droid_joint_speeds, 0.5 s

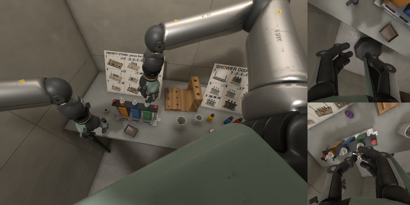R joints 109 43 -111 121 -69 2 -53, 481 -167 246, 12 10 -99, -76 -63 -15, 7, tips 0 -11 144, 23 7 145, 0 13 147, -23 10 145. L joints 105 26 -120 118 -63 1 -105, 437 119 173, 1 0 -100, -22 -98 -1, 30, tips 0 25 145, 23 -30 147, 0 -22 147, -23 -30 146. Torso joints 827. Base. Head -26 55. Camera 121 -31 743, 51 -25 -82, -43 -90 0

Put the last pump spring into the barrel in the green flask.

[-0.01, -0.01, 0.00, 0.00, 0.01, -0.01, 0.00, 1.00, 0.000, 0.000, 0.000, 0.000, 0.000, 0.000, 0.000, 0.000, 0.000, 0.000, 0.000, 0.000, 0.00, 0.00, 0.00, 0.00, 0.00, 0.00, 0.00, 0.76, 0.000, 0.000, 0.000, 0.000, 0.000, 0.000, 0.000, 0.000, 0.000, 0.000, 0.000, 0.000, 0.000, 0.000, 0.000, 0.000, 0.00, 0.00]
